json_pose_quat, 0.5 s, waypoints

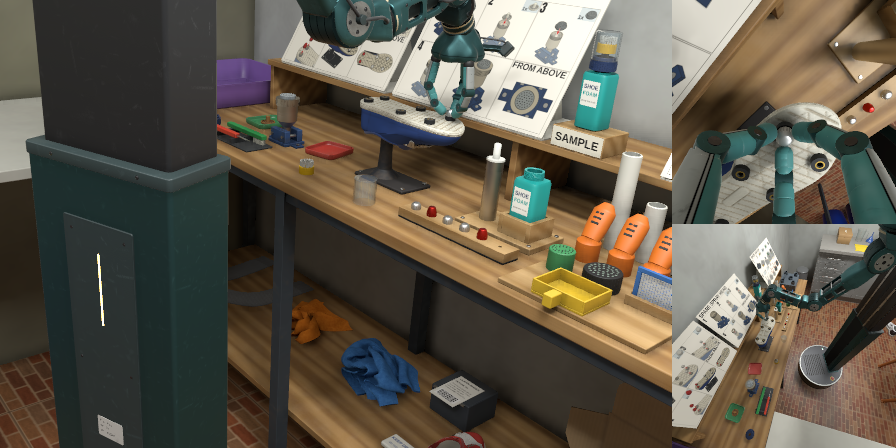R 598 -141 182, 0 0 -100, -100 9 0, 17, tips 0 -17 152, 15 9 153, -14 8 152. Base. Camera -748 -641 504, 81 45 -38, 50 -86 6
{"arm": {"position": [0.598, -0.141, 0.182], "rotation": [0.001, -0.676, 0.737, 0.000], "gripper": 0.017, "thumb": [0.000, -0.017, 0.152], "index": [0.015, 0.009, 0.153], "middle": [-0.014, 0.008, 0.152]}, "base": [0.000, 0.000, 0.000]}

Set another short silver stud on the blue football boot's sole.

{"arm": {"position": [0.598, -0.142, 0.215], "rotation": [0.001, -0.673, 0.740, 0.000], "gripper": 0.021, "thumb": [0.000, -0.019, 0.153], "index": [0.015, 0.009, 0.152], "middle": [-0.016, 0.010, 0.153]}}
